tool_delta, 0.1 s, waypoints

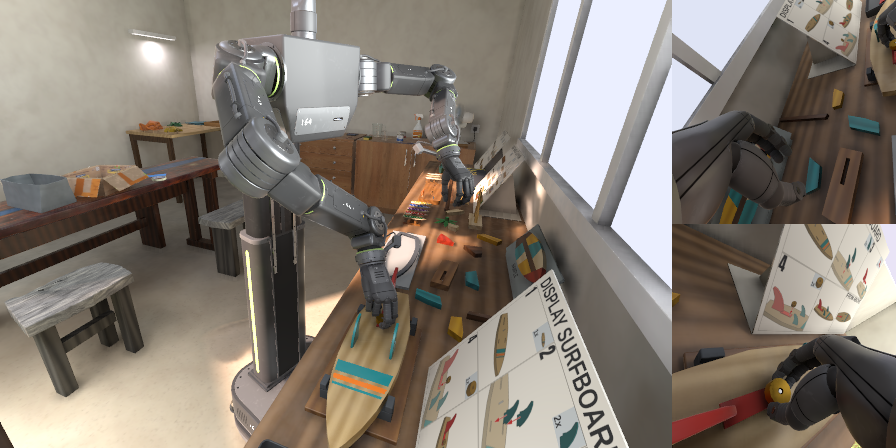R 108 451 565, 0 100 0, 28 0 -96, 19, tips 10 23 104, 20 54 105, 5 55 105, -9 36 47, -18 35 43. L 326 287 867, 0 100 0, -41 0 91, 30, tips 12 -17 104, 17 -60 105, 3 -61 105, -11 -61 102, -23 -63 92. Base. Camera 517, 1 39 92, 100 -2 0

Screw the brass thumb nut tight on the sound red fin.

R500501500500500500485t501505499i500498500m500498500r501499501l500500500 L500500500t499500500i501499500r500500500l500500500 B501500500
